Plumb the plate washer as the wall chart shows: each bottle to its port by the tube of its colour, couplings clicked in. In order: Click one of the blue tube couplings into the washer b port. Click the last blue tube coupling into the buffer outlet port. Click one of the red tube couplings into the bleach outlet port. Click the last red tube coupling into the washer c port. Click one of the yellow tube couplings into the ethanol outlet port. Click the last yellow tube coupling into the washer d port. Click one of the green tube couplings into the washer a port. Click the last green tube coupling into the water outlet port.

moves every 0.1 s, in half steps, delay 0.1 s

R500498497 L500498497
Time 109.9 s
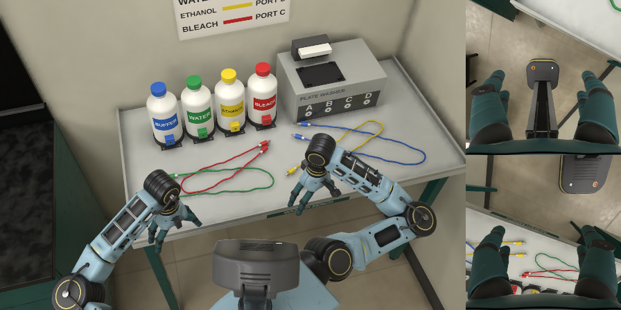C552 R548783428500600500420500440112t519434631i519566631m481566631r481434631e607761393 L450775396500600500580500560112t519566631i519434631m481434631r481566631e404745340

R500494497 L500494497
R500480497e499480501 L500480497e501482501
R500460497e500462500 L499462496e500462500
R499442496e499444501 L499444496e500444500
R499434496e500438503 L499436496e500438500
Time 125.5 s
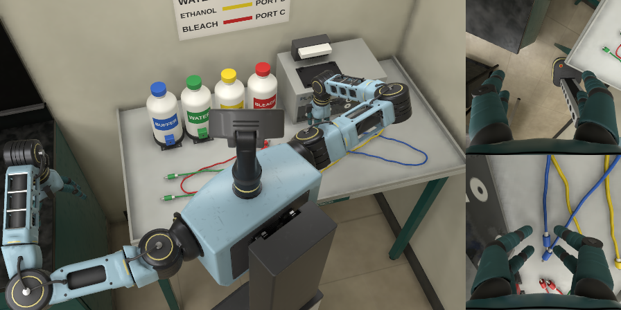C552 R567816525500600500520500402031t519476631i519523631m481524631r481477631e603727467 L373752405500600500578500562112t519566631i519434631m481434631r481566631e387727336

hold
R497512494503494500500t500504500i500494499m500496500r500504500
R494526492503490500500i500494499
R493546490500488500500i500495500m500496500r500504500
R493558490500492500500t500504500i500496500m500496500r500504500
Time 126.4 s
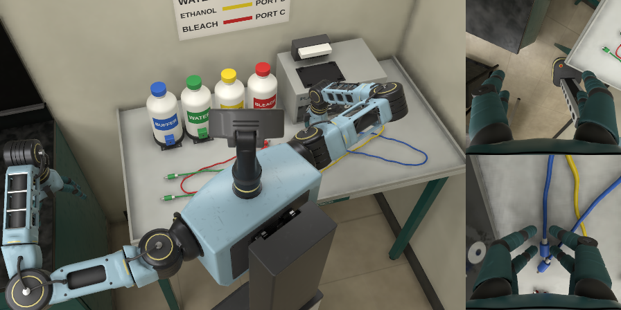C552 R566826524500600500526500404016t519483631i519515631m481517631r481483631e601729470 L373752405500600500578500562112t519566631i519434631m481434631r481566631e387727336

R500502497t500504500i500496500m500496500r500504500
Rt500504500i500496500m500501500r500499500
Rt500504500i500496500
Rt500504500i500496500
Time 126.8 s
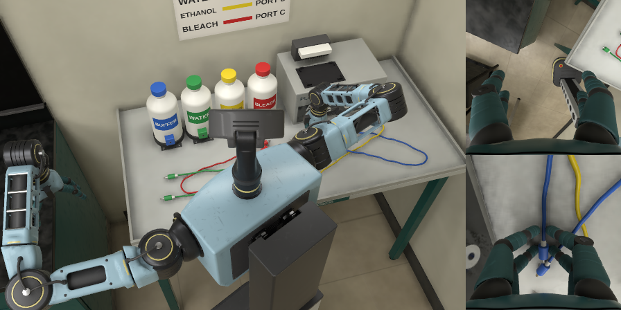C552 R566828524500600501527501404007t519488631i519511631m481516631r481484631e601729471 L373752405500600500578500562112t519566631i519434631m481434631r481566631e387727336

Rt500504500i500495500
Rt500505500i500495500
Rt500505500i500494500
Rt500506499i500493499
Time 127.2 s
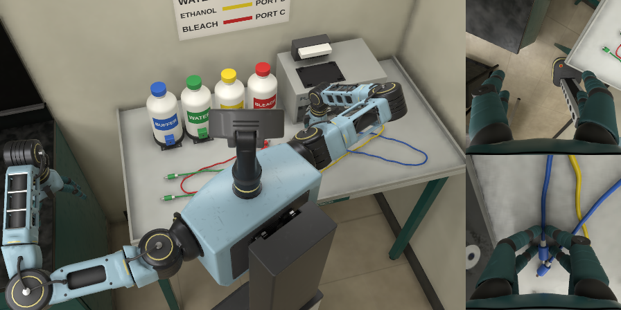C552 R566828524500600501527501404002t519491632i519509632m481517631r481483631e601729471 L373752405500600500578500562112t519566631i519434631m481434631r481566631e387727336

Rt500514493i500480489m500482493r500519492
Rt500526484i500463474m500464480r500536479
Rt500534474i500454457m500455465r500545465
Rt500534475i500455458m500456466r500543466
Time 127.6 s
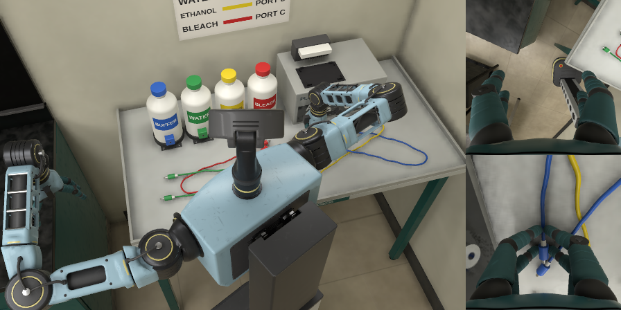C552 R566828524500600501527501404001t519491632i519508632m481514630r481486630e601729471 L373752405500600500578500562112t519566631i519434631m481434631r481566631e387727336

Rm500457466
Ri500456459
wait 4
R501490499
R501476499500502500500
R504456499500506500500
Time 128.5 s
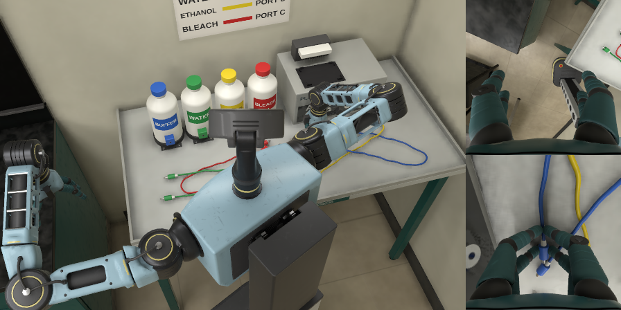C552 R566827524500600501526501404000t519492632i519507631m481514630r481487630e601729470 L373752405500600500578500562112t519566631i519434631m481434631r481566631e387727336

R506438497500514500500
R514428494500528500500
R518426493499542501500
R528438491499560501500
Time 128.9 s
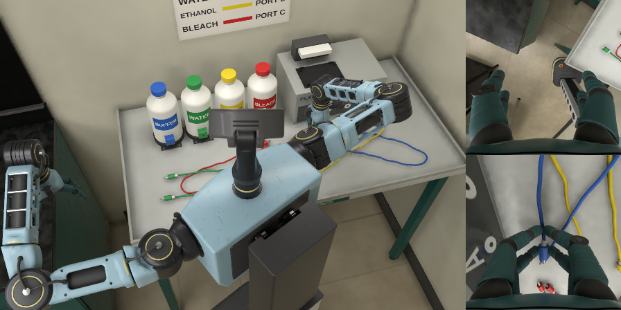C552 R567816524500600501514501401000t519492632i519507631m481514630r481487630e604725465 L373752405500600500578500562112t519566631i519434631m481434631r481566631e387727336

R534452491500576503500e517486463
R538472493500586503500
R541486496500592503500
R541494498499592501500
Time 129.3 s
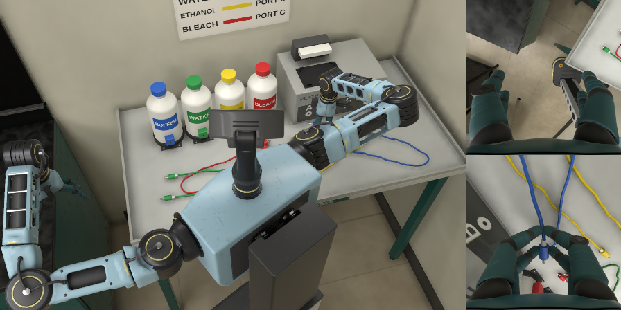C552 R572810523499600501475501403000t519492632i519507631m481514630r481487630e606723461 L373752405500600500578500562112t519566631i519434631m481434631r481566631e387727336

R541500501499594501500
R540504505500594503500
R538510510501592501500i500456460
R535518515501588501500
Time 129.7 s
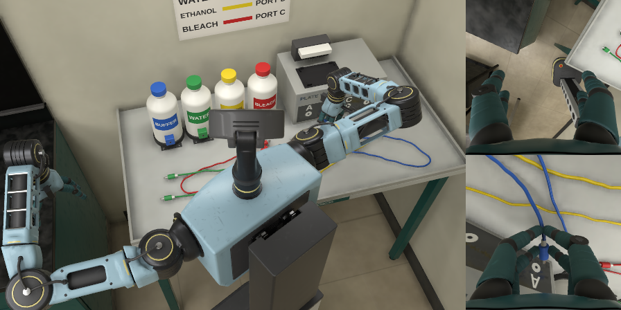C552 R579810523499600502429500429000t519492631i519507631m481514630r481487630e606722459 L373752405500600500578500562112t519566631i519434631m481434631r481566631e387727336

R533526521501580501500
R526532528501566501500
R521532530501550501500
R513528524501532499500
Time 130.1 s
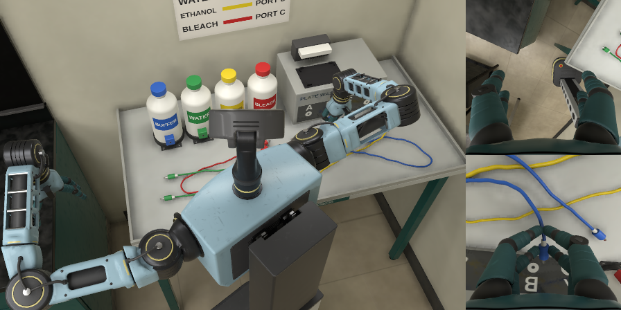C552 R584815528498600503405499469000t519492631i519507631m481514630r481487630e605724462 L373752405500600500578500562112t519566631i519434631m481434631r481566631e387727336

R509520517
R504510510501506499500
hold
hold
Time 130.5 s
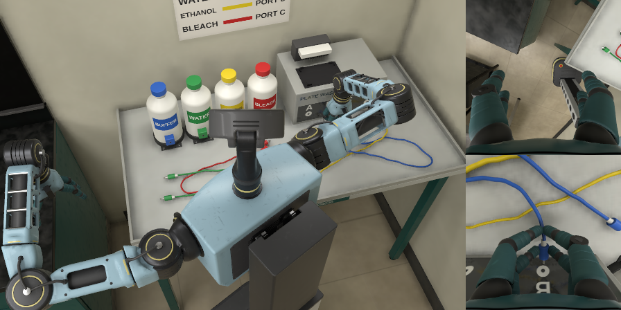C552 R585818531499600503403500476000t519492631i519507631m481514630r481487630e604725465 L373752405500600500578500562112t519566631i519434631m481434631r481566631e387727336

hold
R500498506
R500496514
R499496521
R499498524500502500500
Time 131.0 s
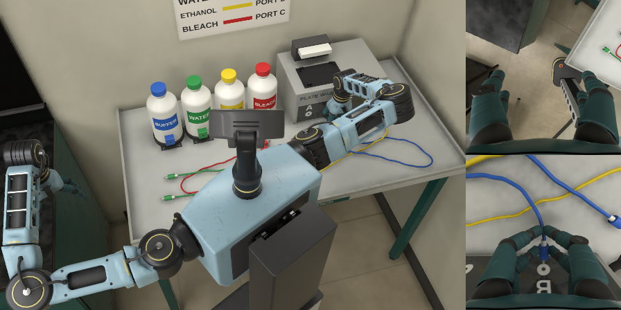C552 R585818533499600503403500476000t519492631i519507631m481514630r481487630e603726466 L373752405500600500578500562112t519566631i519434631m481434631r481566631e387727336

R496498521
R496498518
R496498518
R494498517
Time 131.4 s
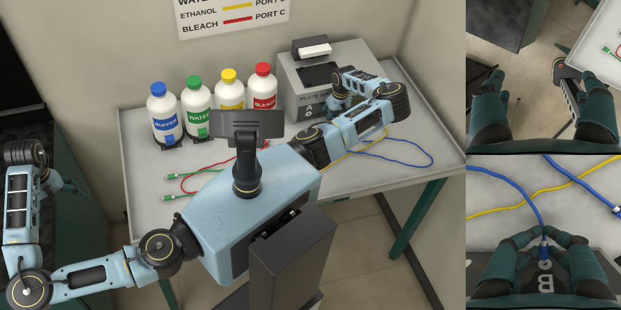C552 R585818536499600503403500477000t519493631i519507631m481514630r481487630e602727468 L373752405500600500578500562112t519566631i519434631m481434631r481566631e387727336

R496498518
R494498520
R496498521t500532477
R497498520
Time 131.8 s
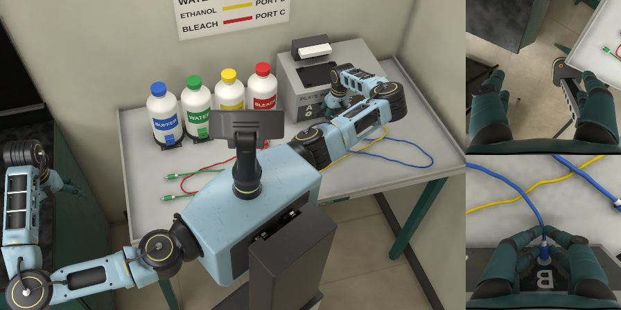C552 R584818539499600502403500477000t519493631i519507631m481514630r481488630e601729470 L373752405500600500578500562112t519566631i519434631m481434631r481566631e387727336

R497498520
R497498520
R499500518
hold
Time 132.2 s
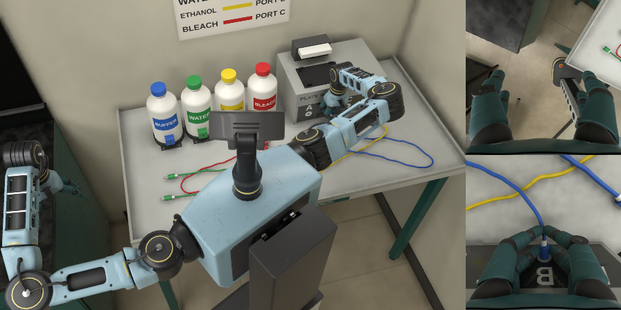C552 R583818540500600502403500477000t519493631i519507631m481514630r481488630e600730472 L373752405500600500578500562112t519566631i519434631m481434631r481566631e387727336

hold
hold
hold
R501500501
R503500491
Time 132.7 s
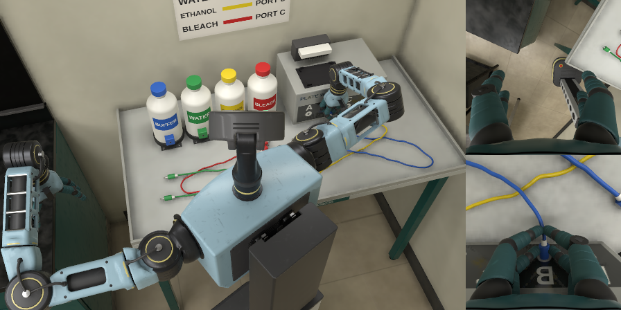C552 R583818540500600502403500476000t519493631i519507631m481514630r481488630e600730472 L373752405500600500578500562112t519566631i519434631m481434631r481566631e387727336

R504500490
hold
hold
hold
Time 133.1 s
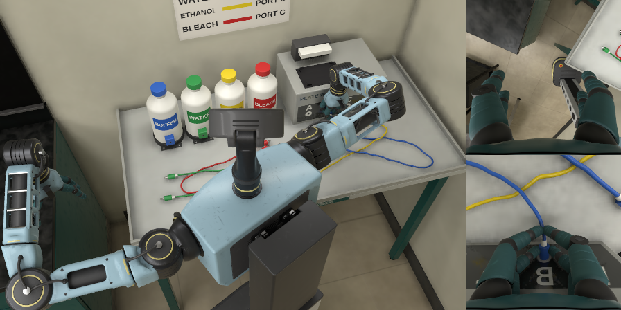C552 R583818540499600503403500477000t519493631i519507631m481514630r481488630e600729471 L373753406500600500578500562112t519566631i519434631m481434631r481566631e387727336

R501498496m500457466r500541467
R501498499t500522485i500467474m500466478r500532479
Rt500501496i500493493m500488494r500510495
R503498497500500500500t500486500i500514499m500507500r500491501
R504492487t500484501i500518500m500509501r500488501
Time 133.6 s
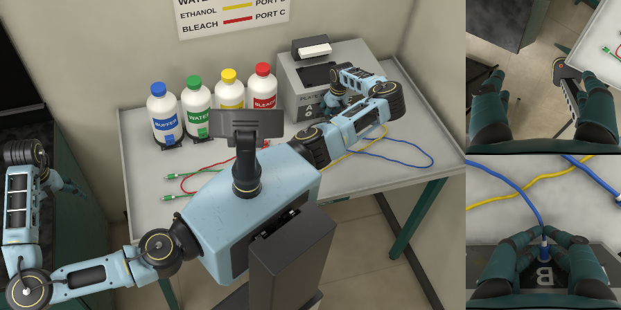C552 R584818540499600503403500477000t519492630i519507631m481515630r481488630e600729471 L373752405500600500578500562112t519566631i519434631m481434631r481566631e387727336

R506484477500498500500t500483502i500519501m500510501r500487501
R504470459500494500500t500493501i500510501r500492501
R500458443500486500500i500503500m500502500r500497500e528476449
R487446431500472500500t500501500i500499500r500501500e529468439
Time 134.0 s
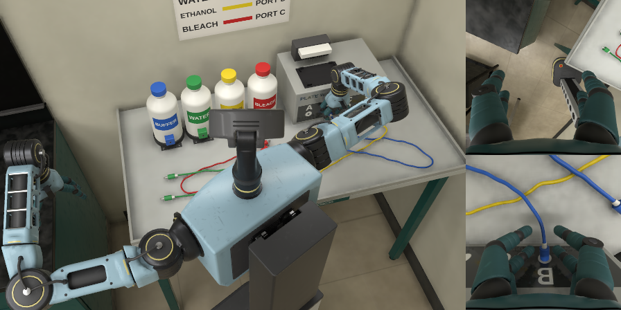C552 R584815536499600503403500475034t518475631i519525631m481525631r481475631e603726466 L373752405500600500578500562112t519566631i519434631m481434631r481566631e387727336

R471442424499458501500t500501500r500501500e527470439
R449450424497440500500e519474449
R432464430497424500500
R416490443496414499500
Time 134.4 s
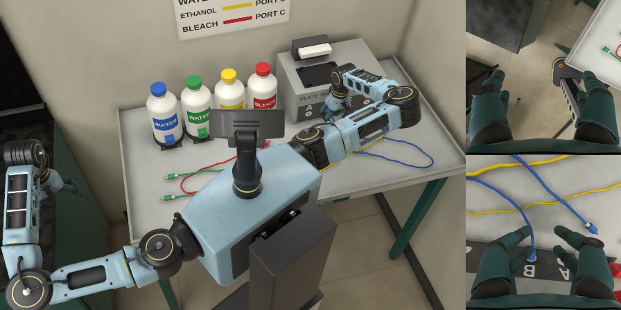C552 R579806524499600503412501452032t518476631i519524631m481524631r481476631e607722457 L373752405500600500578500562112t519566631i519434631m481434631r481566631e387727336

R409514455496410499500
R412542469496412499500
R422558482499420499500
R439566490500434500500
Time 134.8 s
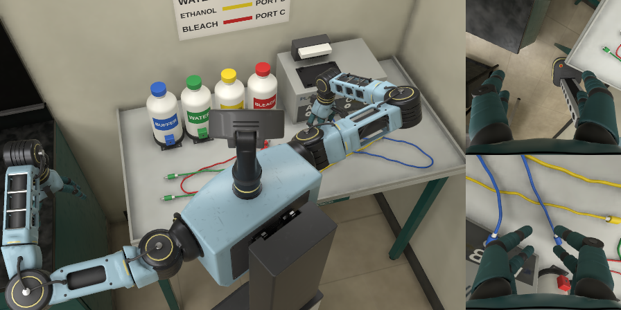C552 R565809518500600500446500416031t518476631i519524631m481524631r481476631e605723462 L373752405500600500578500562112t519566631i519434631m481434631r481566631e387727336

R455562497500450500500
R473550499500468500500
R487534499500482500500
R496520499
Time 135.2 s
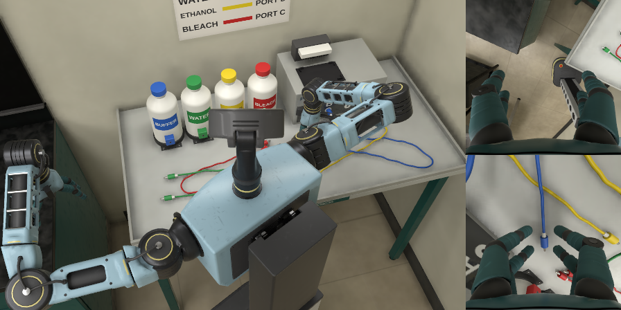C552 R558818517500600500470500405031t518476631i519524631m481524631r481476631e603726467 L373752405500600500578500562112t519566631i519434631m481434631r481566631e387727336

R501510499
R501504499
hold
hold
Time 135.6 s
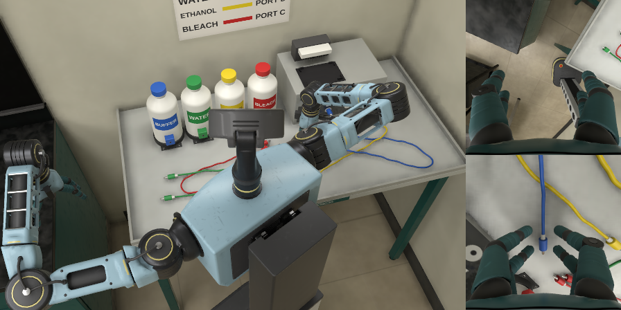C552 R557821517500600500473500404031t518476631i519524631m481524631r481476631e602727469 L373752405500600500578500562112t519566631i519434631m481434631r481566631e387727336

hold
R500516500t500506500i500495500m500495500r500505500
R500532500
R500538500t500506500m500495500r500505500
R499534499t500506500i500495500m500495500r500505500
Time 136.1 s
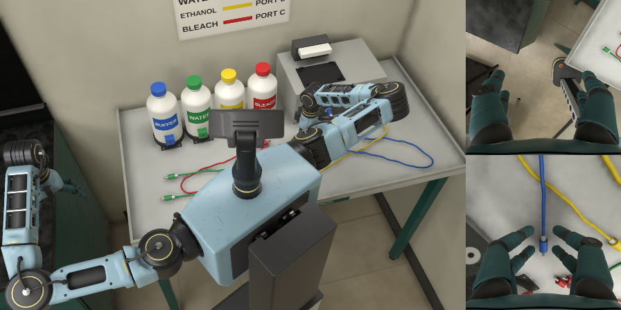C552 R557824518500600500473500404023t518481631i519520631m481520631r481480631e601729470 L373752405500600500578500562112t519566631i519434631m481434631r481566631e387727336

Rt500506500i500496500m500495500r500505500
R500510497t500506500i500496500m500495500r500505500
Rt500506500i500496500m500495500r500505500
Rt500506500i500496500m500500499r500501500
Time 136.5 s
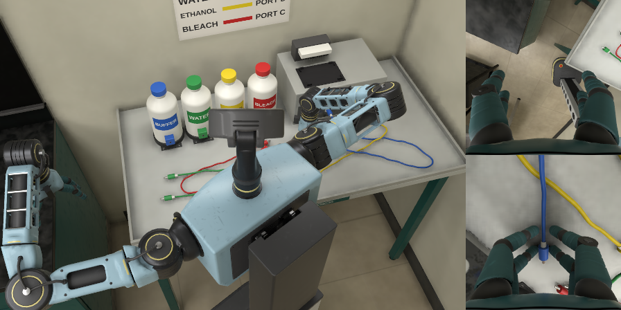C552 R557828518500600500473500404012t518488631i519516631m481516631r481484631e600729471 L373752405500600500578500562112t519566631i519434631m481434631r481566631e387727336

Rt500506500i500496501m500500499r500500499
Rt500506499i500496500
Rt500506500i500495500
Rt500507499i500494499m500501500
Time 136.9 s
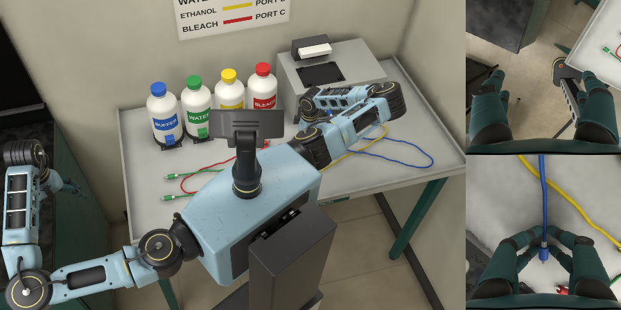C552 R557828518500600500473500404004t518492632i519512631m481517631r481484631e600729471 L373752405500600500578500562112t519566631i519434631m481434631r481566631e387727336

Rt500502499
Rt500509495i500488495m500491497r500509497
Rt500521487i500470482m500472486r500527486
Rt500532478i500457467m500458472r500540472
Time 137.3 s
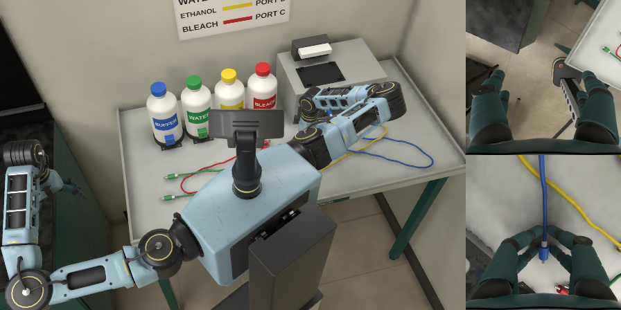C552 R557828518500600500473500404003t518493632i519512632m481517631r481485630e600729471 L373752405500600500578500562112t519566631i519434631m481434631r481566631e387727336

Rt500535475i500455461m500456467r500542467
Rm500457467
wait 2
R501490499
R499476499
R491454494501502501500
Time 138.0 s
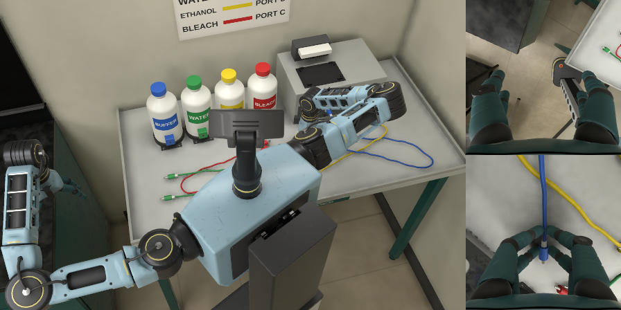C552 R557828518500600500473500404001t518493632i519511631m481514630r481487630e600729471 L373752405500600500578500562112t519566631i519434631m481434631r481566631e387727336

R480434486501506501500
R462418476500512500500
R438410466500520500500
R409410455499528501500e501506501
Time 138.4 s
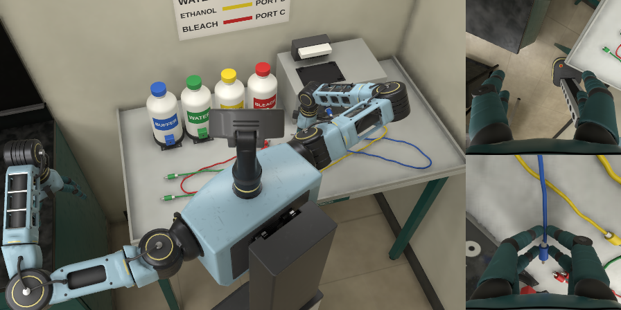C552 R554818516500600501470501405001t518494632i519511631m481514630r481487630e602727468 L373752405500600500578500562112t519566631i519434631m481434631r481566631e387727336

R385416446499534501500e487518521
R365430440499538501500
R354448437499540501500
R348468440500540503500t500534475
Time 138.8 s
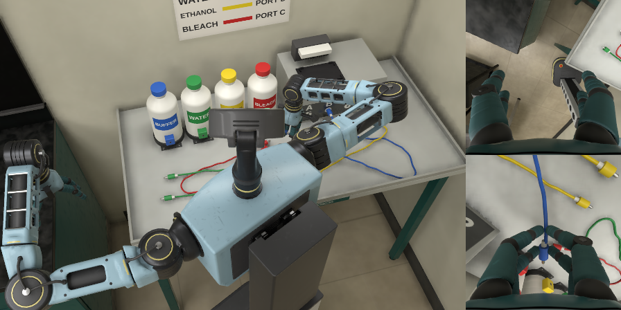C552 R538805508500600501454500411001t518494632i519511631m481514630r481487630e601728470 L373752405500600500578500562112t519566631i519434631m481434631r481566631e387727336

R346484443500540503500
R344494447500540503500
R343498451500542503500
R340498457500542503500
